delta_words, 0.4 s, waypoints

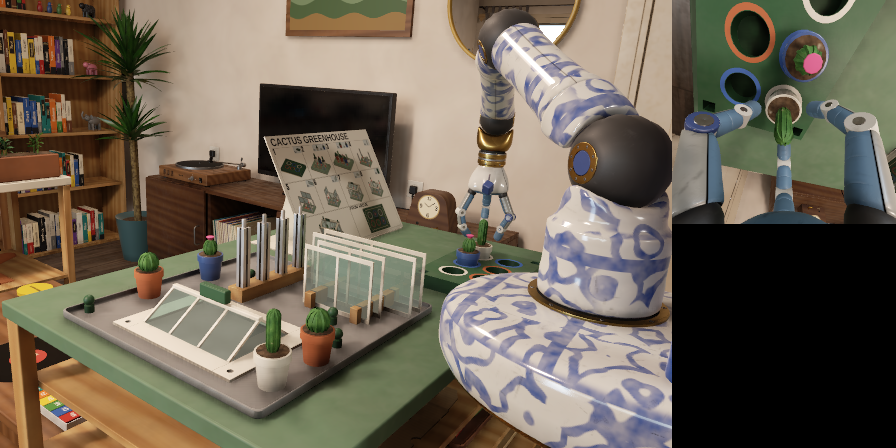R 349 319 1241, 0 100 1, -69 -1 72, 59, tips 0 -38 146, 32 19 146, -32 18 146. Base. Camera 410, 1 25 97, 100 -6 0

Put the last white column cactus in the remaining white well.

R left 31 up 50 near 42 tipaway 0 open 3t500499500i502501500m499500500 B500500500
